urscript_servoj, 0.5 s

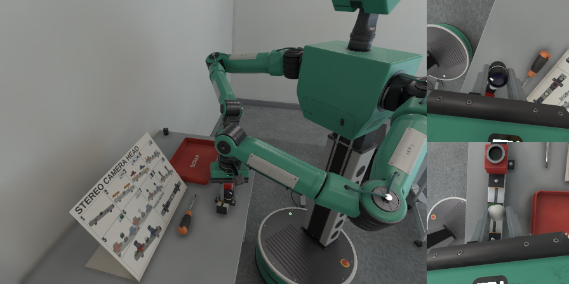R joints 78 61 -102 130 -118 51 17, 462 -183 128, 24 37 -90, 84 -54 1, 28. L joints 68 18 -67 86 -113 102 121, 626 48 183, 1 0 -100, 87 -50 1, 30. Torso joints 749. Base. Camera 950 507 744, -43 -73 -54, -86 51 -1
servoj([1.3532, 1.0718, -1.7804, 2.2606, -2.0612, 0.8914, 0.3053]) # right
rq_move(191) # right
servoj([1.1787, 0.3192, -1.1752, 1.5094, -1.9767, 1.7886, 2.1173]) # left
rq_move(186) # left
set_torso([0.749])
set_base([0.000, 0.000, 0.0000])

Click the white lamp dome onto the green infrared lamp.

servoj([1.3305, 1.0496, -1.7908, 2.2580, -2.0844, 0.8784, 0.2941]) # right
rq_move(213) # right
rq_move(209) # left
set_base([0.000, 0.000, 0.0004])
